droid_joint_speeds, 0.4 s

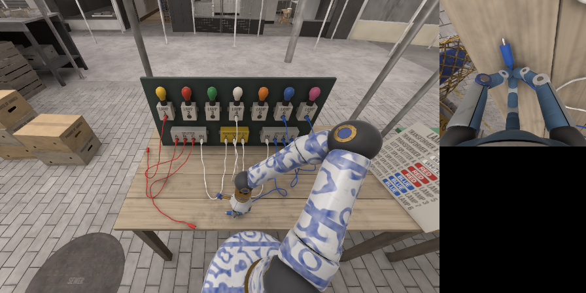R joints 39 49 57 141 -81 39 126, 340 65 17, 0 0 -100, 75 -66 -1, 1, tips 0 -8 148, 8 4 147, -7 4 147. Torso joints 569. Base. Head 0 46. Camera 21 151 774, 70 0 -72, 0 -100 0

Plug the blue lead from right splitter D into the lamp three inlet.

[-0.44, 0.07, 0.02, -0.15, 0.09, 0.09, 0.86, 0.95, 0.000, -0.015, 0.006, 0.013, 0.007, 0.009, -0.013, 0.008, 0.008, 0.001, 0.000, 0.000, 0.000, 0.00, 0.00]
